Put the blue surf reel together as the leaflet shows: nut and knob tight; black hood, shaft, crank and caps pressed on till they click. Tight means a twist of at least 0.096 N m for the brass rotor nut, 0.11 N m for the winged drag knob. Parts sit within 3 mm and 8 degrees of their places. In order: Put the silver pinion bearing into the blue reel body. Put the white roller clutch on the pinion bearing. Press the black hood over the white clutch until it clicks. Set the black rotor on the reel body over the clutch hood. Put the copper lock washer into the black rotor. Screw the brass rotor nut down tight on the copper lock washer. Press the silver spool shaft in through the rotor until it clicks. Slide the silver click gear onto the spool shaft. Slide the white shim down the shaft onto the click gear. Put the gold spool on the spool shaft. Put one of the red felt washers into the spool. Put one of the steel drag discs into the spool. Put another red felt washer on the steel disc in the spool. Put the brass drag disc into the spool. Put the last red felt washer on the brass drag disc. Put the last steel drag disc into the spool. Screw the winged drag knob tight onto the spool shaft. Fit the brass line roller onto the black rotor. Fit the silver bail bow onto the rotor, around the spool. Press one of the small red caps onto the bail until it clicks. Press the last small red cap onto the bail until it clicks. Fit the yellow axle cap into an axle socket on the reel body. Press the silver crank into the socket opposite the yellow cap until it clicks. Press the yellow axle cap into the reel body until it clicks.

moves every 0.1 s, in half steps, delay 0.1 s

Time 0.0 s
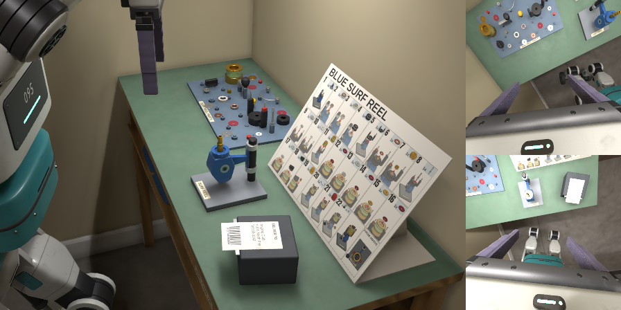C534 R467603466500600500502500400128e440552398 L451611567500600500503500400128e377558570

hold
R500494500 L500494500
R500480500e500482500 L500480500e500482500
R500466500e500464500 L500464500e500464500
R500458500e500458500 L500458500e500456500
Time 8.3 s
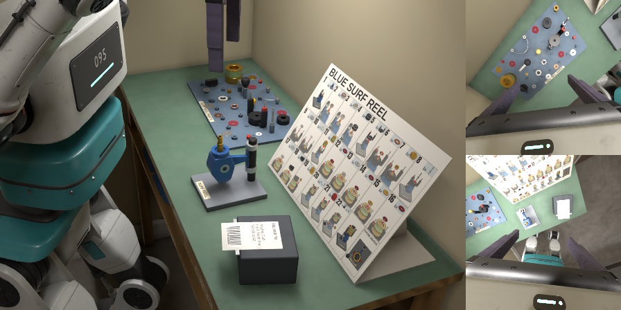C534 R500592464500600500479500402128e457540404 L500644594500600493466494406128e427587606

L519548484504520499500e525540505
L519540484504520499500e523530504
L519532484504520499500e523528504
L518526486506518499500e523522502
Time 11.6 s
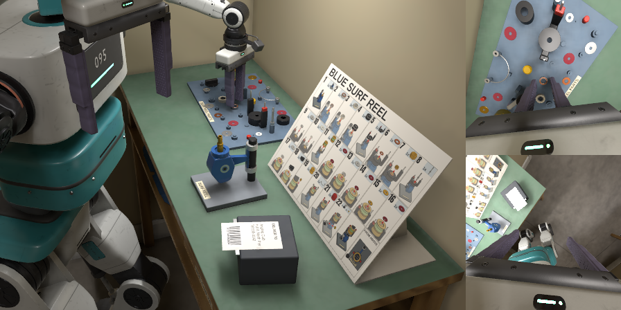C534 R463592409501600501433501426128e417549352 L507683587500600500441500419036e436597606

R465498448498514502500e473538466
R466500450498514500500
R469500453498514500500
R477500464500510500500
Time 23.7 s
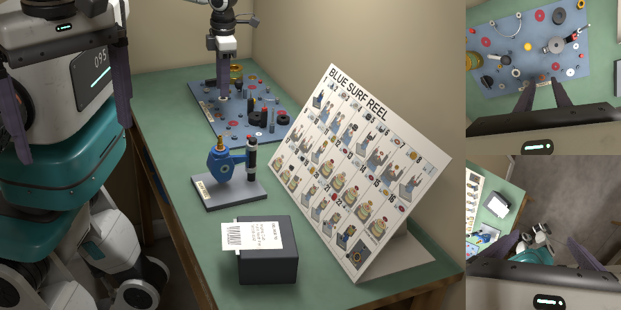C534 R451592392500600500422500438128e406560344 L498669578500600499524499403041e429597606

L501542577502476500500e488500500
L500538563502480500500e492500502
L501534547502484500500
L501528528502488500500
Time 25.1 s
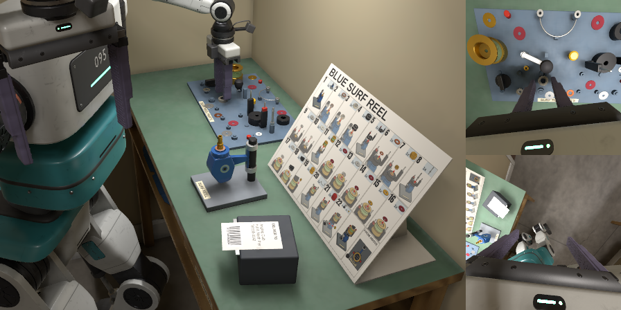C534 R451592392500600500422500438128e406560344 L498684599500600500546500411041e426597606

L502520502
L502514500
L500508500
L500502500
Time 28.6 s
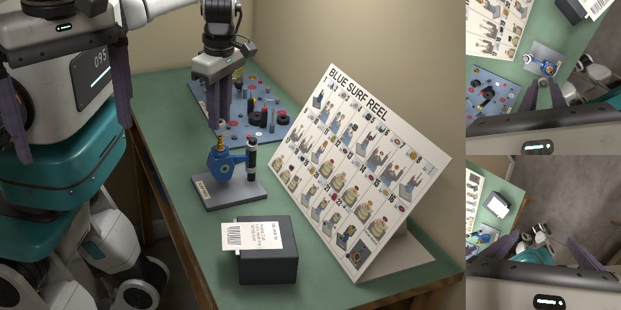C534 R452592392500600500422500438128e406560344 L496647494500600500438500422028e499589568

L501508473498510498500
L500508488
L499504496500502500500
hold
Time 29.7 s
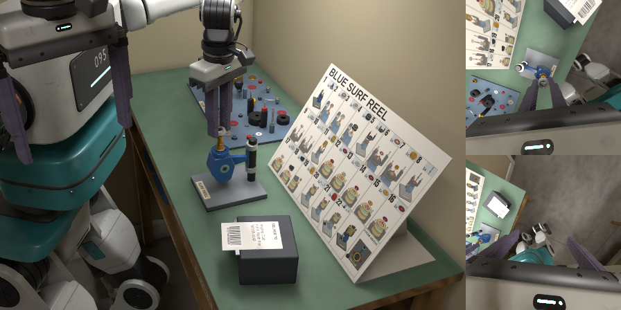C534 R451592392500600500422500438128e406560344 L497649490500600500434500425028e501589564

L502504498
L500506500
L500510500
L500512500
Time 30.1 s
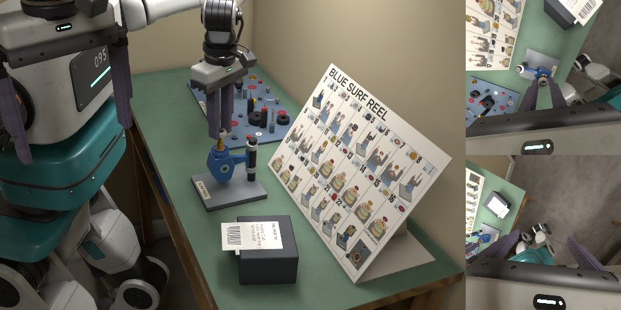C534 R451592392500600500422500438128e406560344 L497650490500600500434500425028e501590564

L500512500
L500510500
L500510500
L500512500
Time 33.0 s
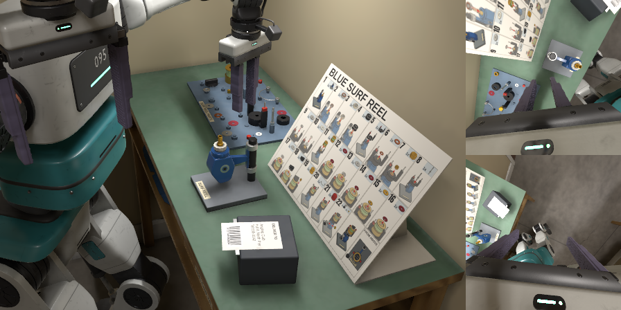C534 R452592392500600500422500438128e406560343 L514646519500600499433499426037e483593588

L552520592
L554522589502502498500
L552526590
L550532590
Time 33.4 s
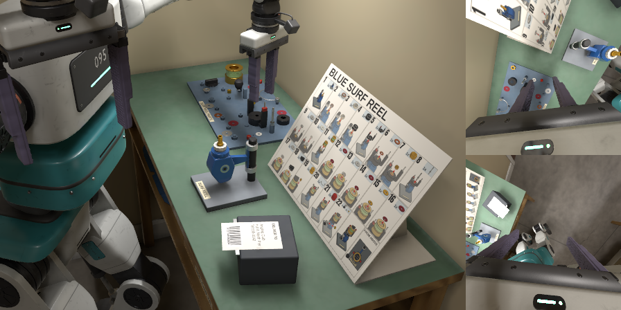C534 R452592392500600500422500438128e406560344 L526651539500600499432500426050e474595594

L550538588500502500500
L549548582
L545560575
L536570560
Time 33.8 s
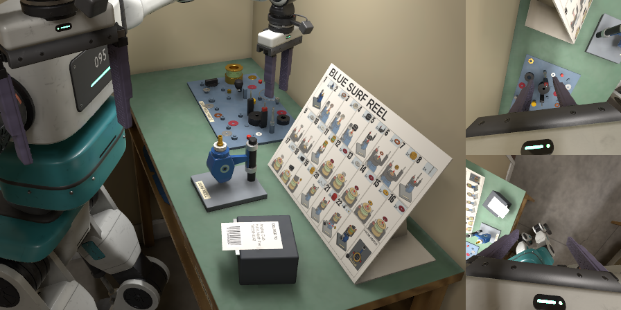C534 R452592392500600500422500438128e406560344 L537661558499600499432498427050e472598596

L526574542502502498500
L517570523
L508556511e502504500
L503540504
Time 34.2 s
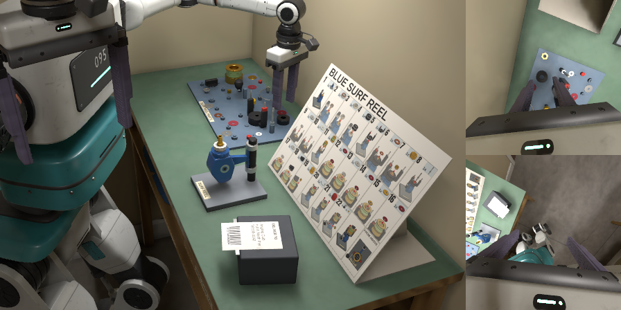C534 R452592392500600500422500438128e406560344 L542676567499600499431499428050e473601595

L502524502
L500514500
hold
L500502498
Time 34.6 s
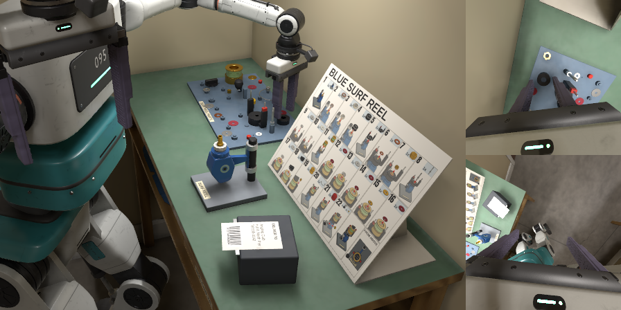C534 R452592392500600500422500438128e406560344 L542681567500600500431500428050e473601595

hold
hold
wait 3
L502512498
L502524498502500500500
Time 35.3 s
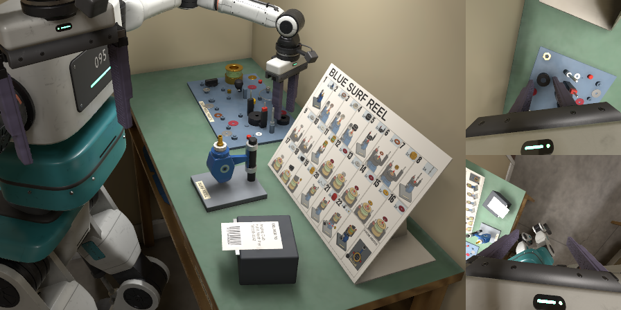C534 R451592392500600500422500438128e406560344 L542681567500600499431500428050e473602595

L502526498
L502520498
hold
hold
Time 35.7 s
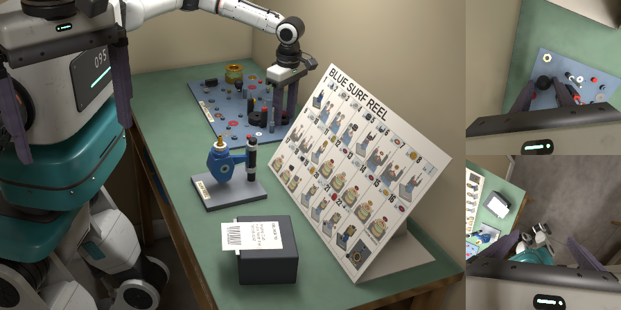C534 R452592392500600500422500438128e406560344 L542686567500600500431500428050e474603594

L500500502500500500460
L500500500500500500460
L500500500500500500460
hold
L500500500500500500490
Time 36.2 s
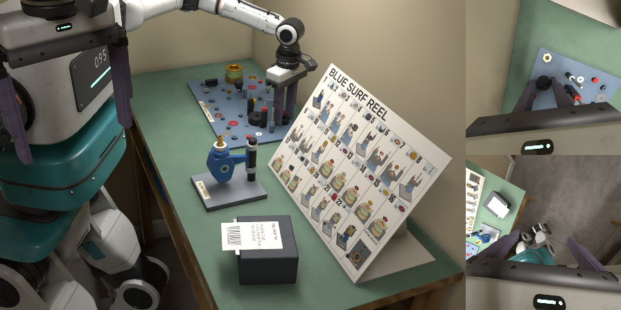C534 R452592392500600500422500438128e406560344 L542686567500600500431500428037e474603594

L500500500500500500490
L500496500500500500490
L498476500
L497450496
L493426487
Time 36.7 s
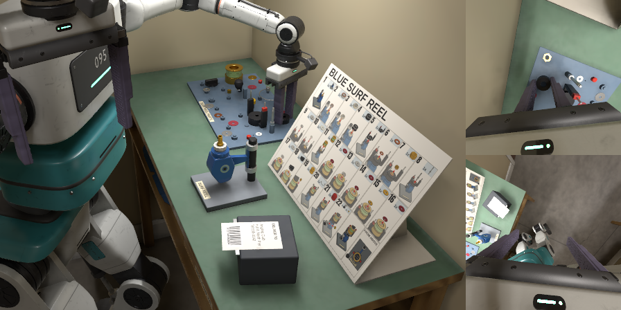C534 R452592392500600500422500438128e406560344 L542683567500600501431500428037e473601595

L487414476
L474416460498498500500
L465424444
L458440431500498502500
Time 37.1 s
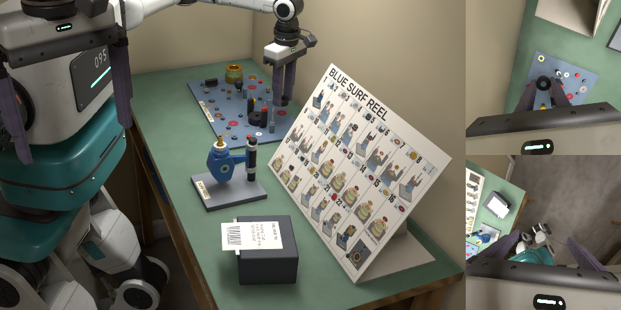C534 R452592392500600500422500438128e406560344 L539667561501600500431501427037e471599596

L452454420
L449464414e514484489
L449472414
L446476413498498502500
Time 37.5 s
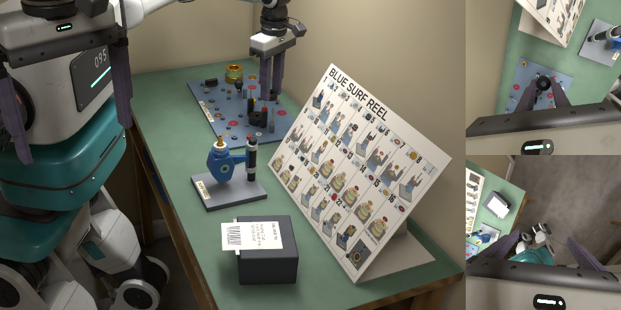C534 R452592392500600500422500438128e406560344 L528655544501600501432501427037e473596595

L446480411
L448482408
L446482411
L446482411e547484458
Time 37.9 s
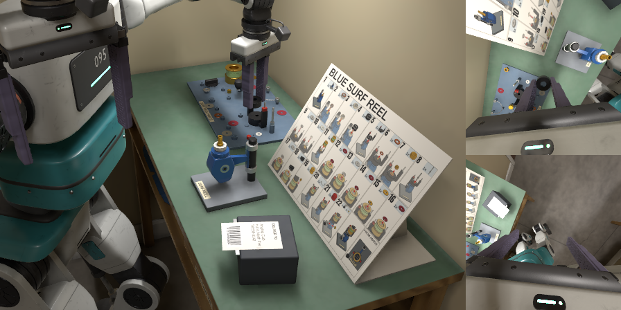C534 R452592392500600500422500438128e406560344 L515650522501600501433501426037e483594587

L446484411498498502500e551478447
L446488413
L449490416
L458494429498498500500
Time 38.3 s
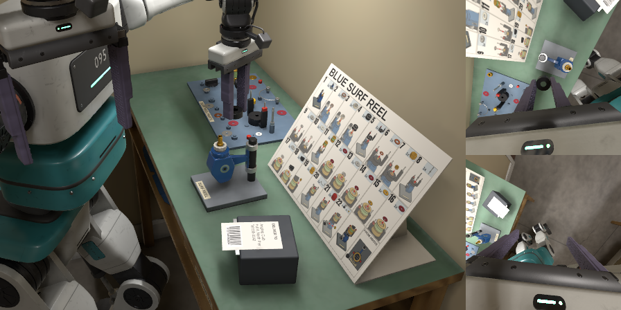C534 R451592392500600500422500438128e406560344 L504647505500600501434501425037e492590578

L466500441
L478510461
L488516480
L495512493
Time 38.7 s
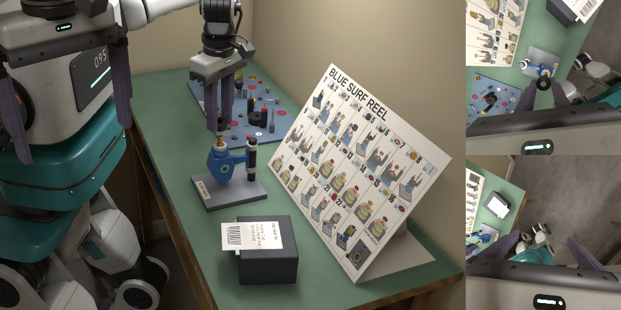C534 R451592392500600500422500438128e406560344 L496647492500600500434501425037e500588566

hold
L500500500
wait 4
L502500498
L505500495
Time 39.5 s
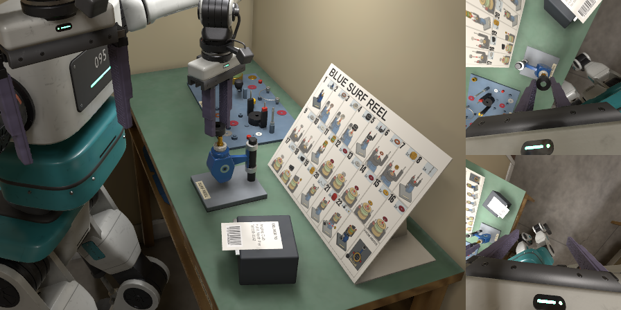C534 R451592392500600500422500438128e406560344 L496648491500600500434500425037e500589566

L509502492
L509502492
L505502493
L502504498
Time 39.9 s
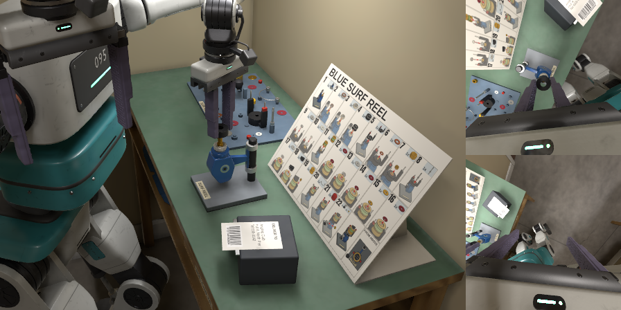C534 R452592392500600500422500438128e406560344 L497649490500600500434500425037e501589564

L500508500
L500510500
L500510500
L500510500
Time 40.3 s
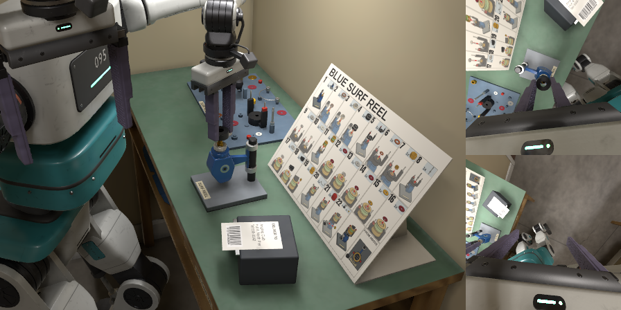C534 R452592392500600500422500438128e406560344 L497650489500600500434500425037e501590564

L500512500
L500512500
L500510500
L500510500
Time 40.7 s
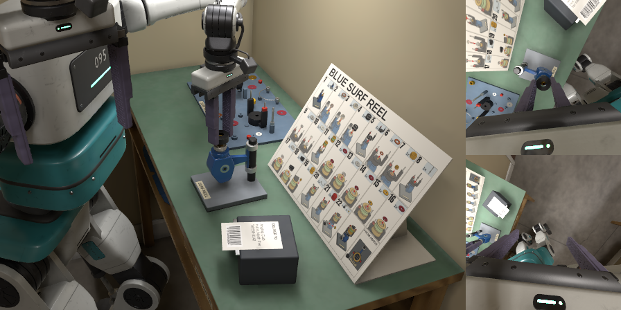C534 R452592392500600500422500438128e406560344 L497653489500600500434500425037e501592564

L500512500
L500512500
L500510500
L500510500
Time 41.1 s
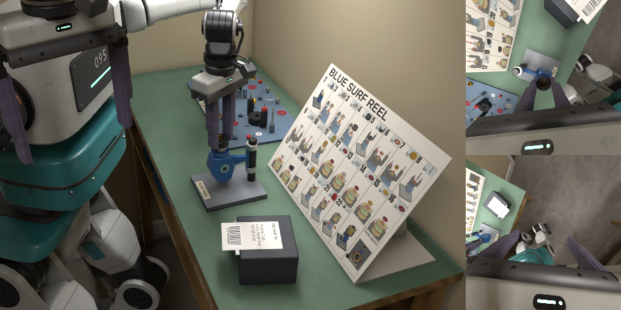C534 R452592392500600500422500438128e406560344 L497655489500600500434500425037e501593564

L500510500
L500512500e500500500
L500512500e500500500
L500508500
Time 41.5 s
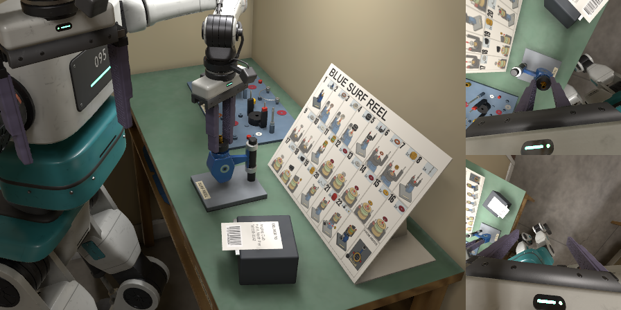C534 R452591392500600500422500438128e406560344 L497658489500600500434500425037e501593564

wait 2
L500506500
L500512500
L500518500
R502500500 L500522500
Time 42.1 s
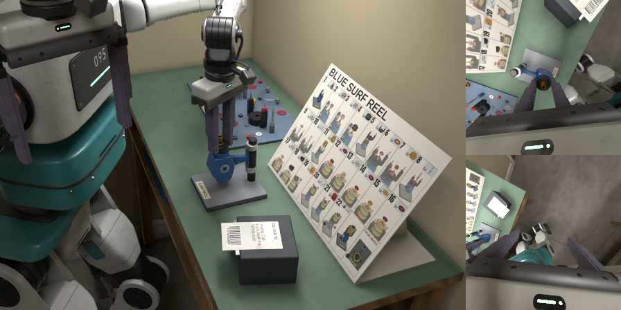C534 R451592392500600500422500438128e406560343 L497659489500600500434500425037e501594564

hold
hold
L502512500
L502504500
hold
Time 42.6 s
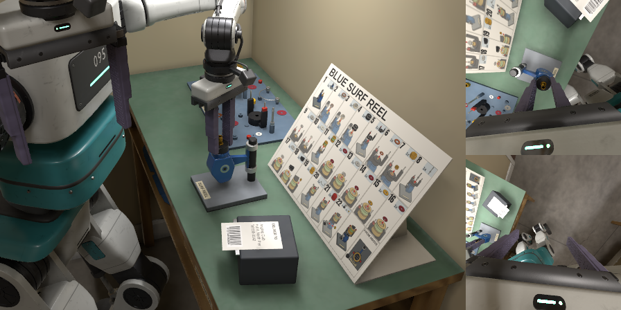C534 R451592392500600500422500438128e406560343 L497659489500600500434500425037e501594564

L502502500
hold
hold
L502502500500500500510
L502502500500500500509
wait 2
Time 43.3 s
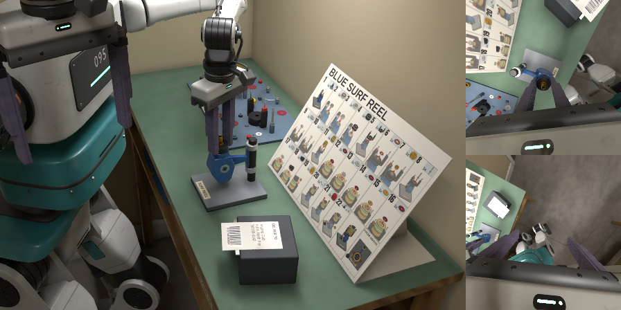C534 R451591392500600500422500438128e406560343 L497659489500600501434501425037e501594564

hold
hold
L498488500
L498464500
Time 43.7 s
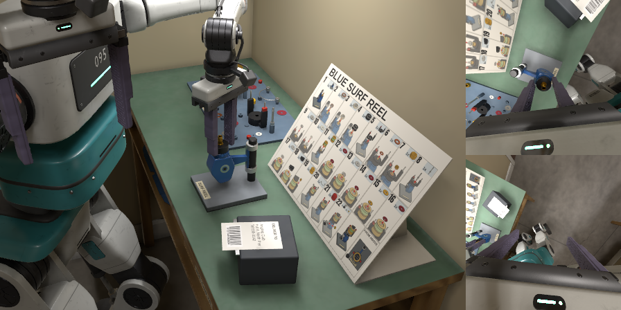C534 R452592392500600500422500438128e406560343 L498659489500600500434500425046e501594564

L504450509500498500500
L509450525
L515464546500498500500
L524482571500496500500
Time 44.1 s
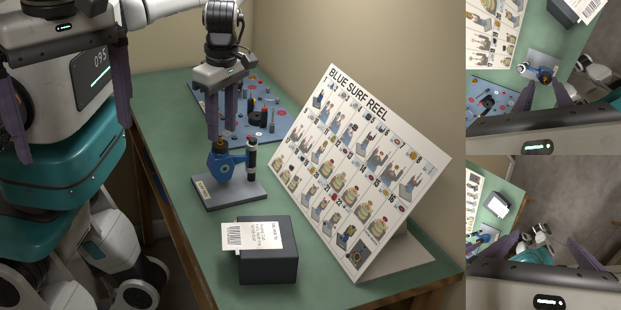C534 R452592392500600500422500438128e406560343 L498650492500600500435500424046e500590567

L530500590500496500516
L531512598500496502500e434512578
L532518600500496500500e428512571
L531520598502496500500
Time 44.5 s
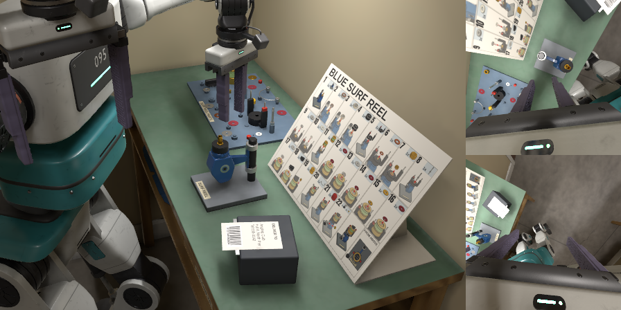C534 R452592392500600500422500438128e406560343 L505649511500600500437499422046e487592583

L531522598502494500500
L533522597
L534520599502496500500
L534520599502494500500
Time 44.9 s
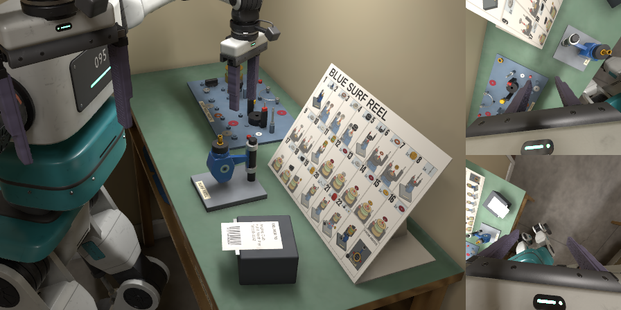C534 R452591392500600500422500438128e406560344 L513654535500600499440499420062e468596598

L531520598
L531520596502496498500
L529522584502496498500
L524522571502496500500
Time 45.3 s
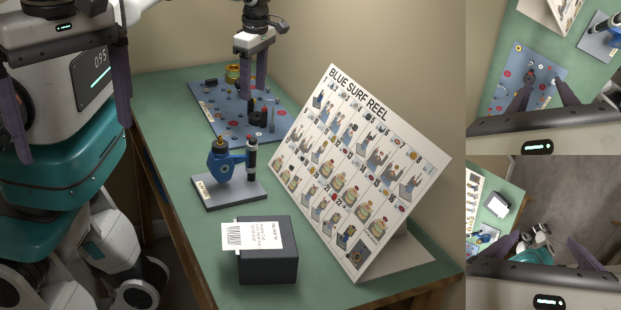C534 R452592392500600500422500438128e406560344 L520658557500600499443499418062e459598602

L516522552
L510522529502498500500
L505518513
hold
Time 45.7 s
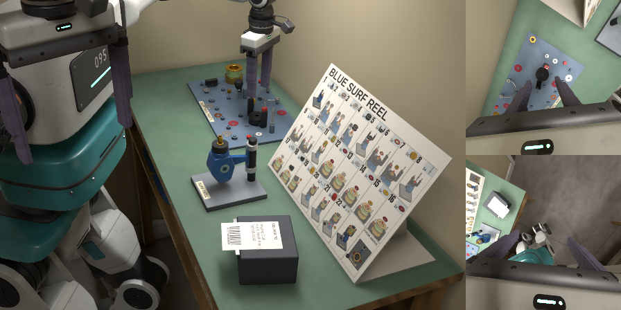C534 R452592392500600500422500438128e406560344 L523663567499600500444500417062e457598602

hold
hold
hold
hold
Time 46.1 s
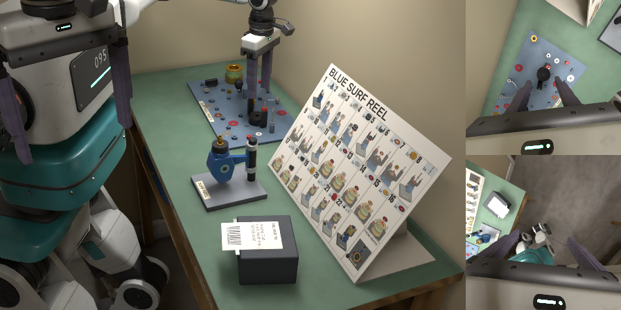C534 R452592392500600500422500438128e406560344 L523664567500600500444500417062e457598602

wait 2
L500522500
L498546500498502498500
L498562500
L500566500
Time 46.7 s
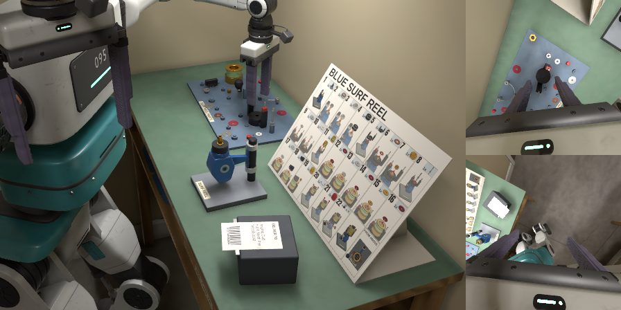C534 R452592392500600500422500438128e406560344 L523671567500600499444500417062e457599603

L500558500
L500546500
L500532500
L500520500500500500460
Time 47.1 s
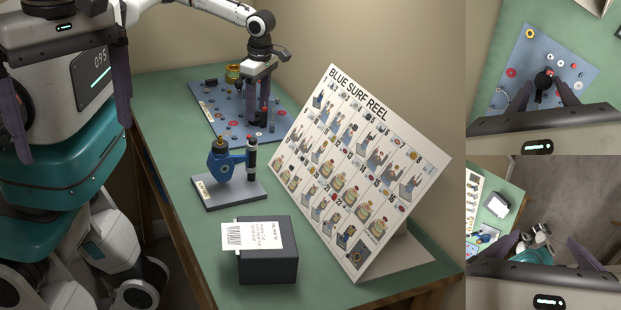C534 R452592392500600500422500438128e406560344 L523683567500600499444500417062e458600602

L502508500500500500460
L502502500500500500460
hold
L500500500500500500460
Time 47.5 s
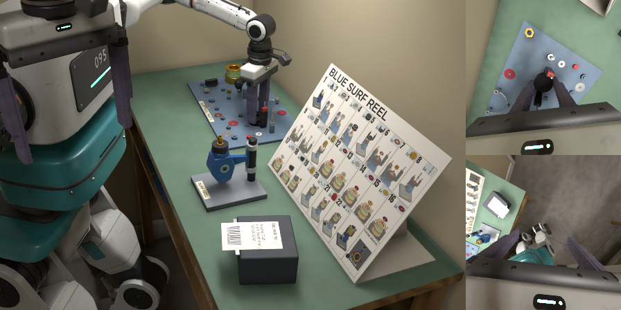C534 R452592392500600500422500438128e406560344 L523684567500600499444499417049e458600602

L500500500500500500490
L498496500500500500490
L498478500502504500490
L498456498502512500500
L494440489500536500500
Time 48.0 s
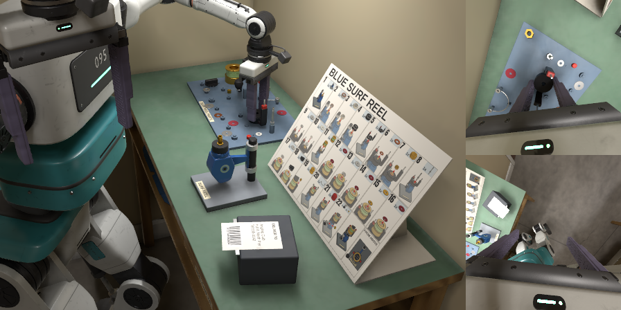C534 R452592392500600500422500438128e406560344 L523681567500600500442500419049e458600602

L486434480500560502500
L475436468500572502500
L469442455500576500500
L467448447500576500500
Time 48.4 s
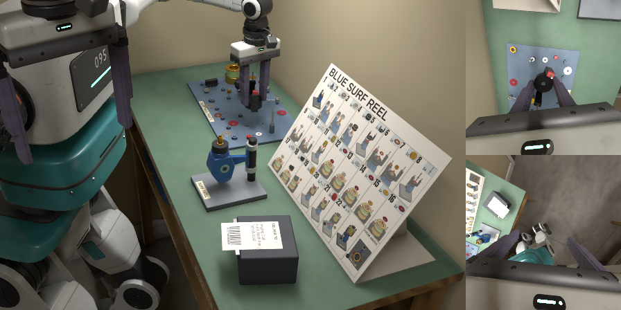C534 R452592392500600500422500438128e406560344 L518665560501600500408501461049e456598603

L466454441500576502500
L467460435500578502500
L469464433498578500500e529490490
Re500496500 L470468430498576502500e534486487
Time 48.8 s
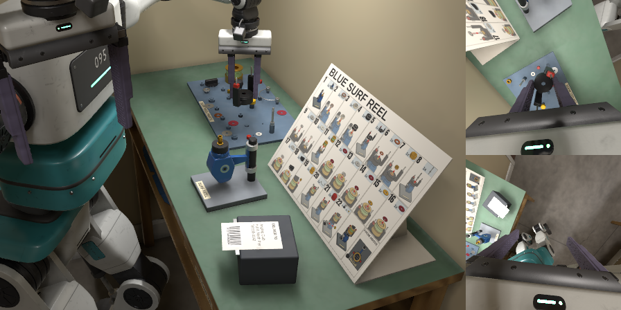C534 R452591392500600500422500438128e406559343 L510656546501600500402501520049e460597601

L472470430500576502500
L474472430500578500500
L476474427498578500500
L477476425498576500500e558484462
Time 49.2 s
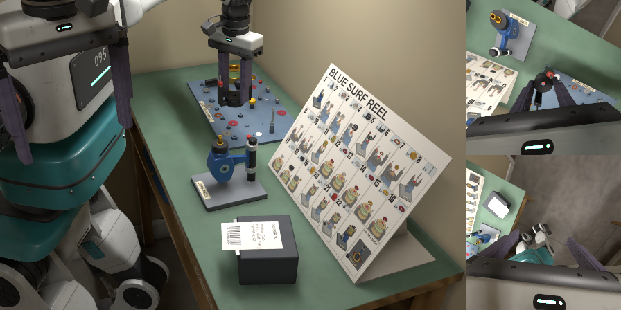C534 R452592392500600500422500438128e406559343 L504649530500600500431500573049e471595596

L481478422500576500500e563480457
L483480422500576500500
L485482421498576502500
L489484421498576502500
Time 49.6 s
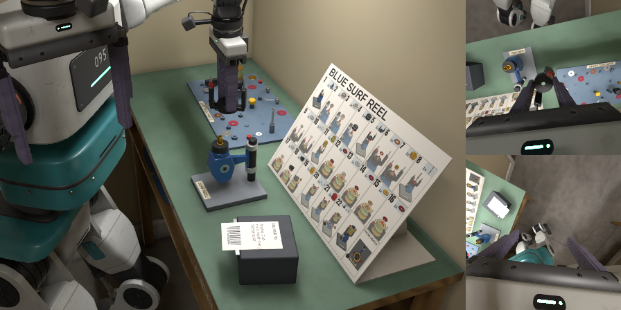C534 R452591392500600500422500438128e406560344 L500645512500600501484500599049e486591585

L491486420498576500500
L493492422498574500500e552488431
L498496425498570500500e546490430
L500502437498560498500e535500440
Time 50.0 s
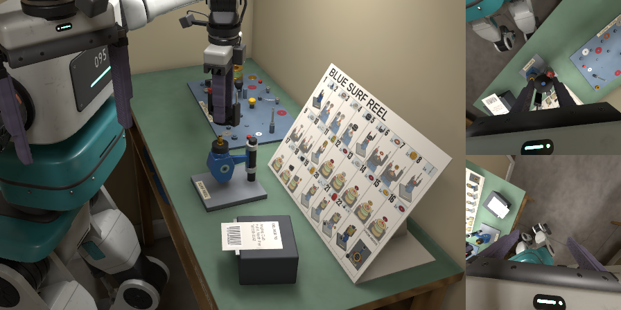C534 R452592392500600500422500438128e406559344 L499643495500600501541500591049e498589568

L501510451498548498500e524504457
L503514471500534500500
L501514485500522500500
L501510494
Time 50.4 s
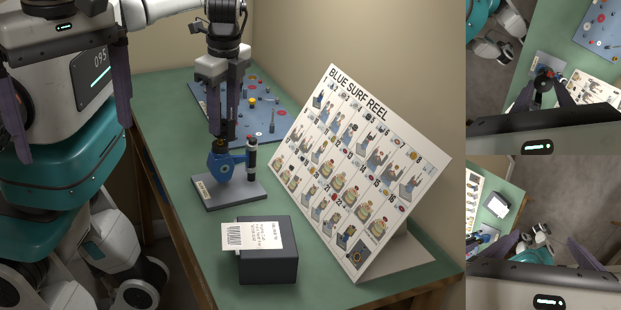C534 R452592392500600500422500438128e406559344 L499645488500600501564500577049e502590562

L500504500498502500500
hold
L500498500500500500500
hold
